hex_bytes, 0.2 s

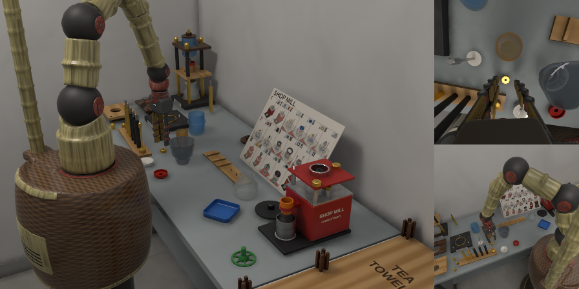R -229 847 1838, 0 100 0, 62 0 -78, 38. Camera 907, -1 43 90, 100 2 0

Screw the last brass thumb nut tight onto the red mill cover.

8077F68A2800800800B60
